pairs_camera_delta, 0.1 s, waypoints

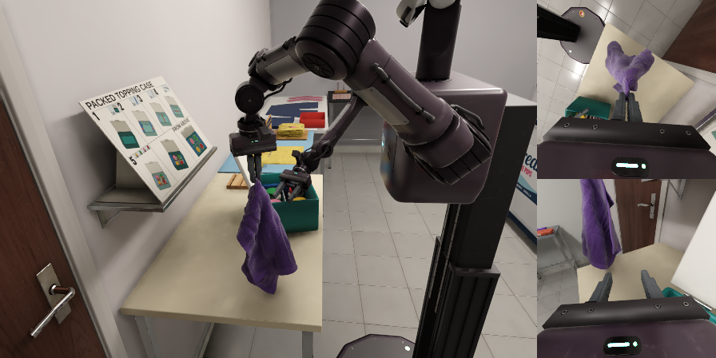R 52 64 1141, -51 63 -58, -83 -20 51, 52. L -35 -5 844, 5 90 43, -96 17 -24, 4. Base. Camera 736, -5 -90 -43

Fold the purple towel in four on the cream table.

R: position x=+11 y=+34 z=-61 rotation rx=-0.3 ry=+9.2 rz=+5.1 | L: position x=+1 y=+28 z=+13 rotation rx=-0.1 ry=-0.4 rz=-0.2 grip=-3 | base forward=+1 left=-1 turn_left=+0.0
